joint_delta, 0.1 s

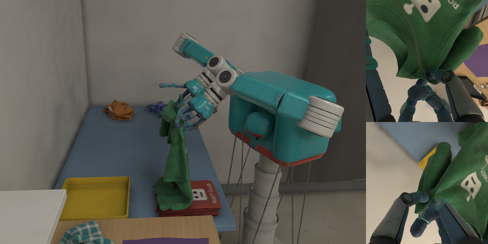R joints 120 35 -81 106 79 -100 23, 466 -60 368, 66 -25 -71, 35 94 0, 1, tips 0 -5 121, -17 0 79, 0 9 123, -98 0 106. L joints 100 60 -71 110 -106 68 -122, 542 124 367, 66 -25 -71, -67 25 -70, 1, tips 0 6 122, 99 0 106, 0 -8 122, 17 0 79. Torso joints 425. Base. Camera 990 983 786, -43 -82 -38, -89 45 4

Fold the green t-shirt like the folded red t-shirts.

R499500499502499500502499t500507496i500500501m500493497r500500500 L500500500500500500500499t500495498i499500500m500509495r500500501 B500500500
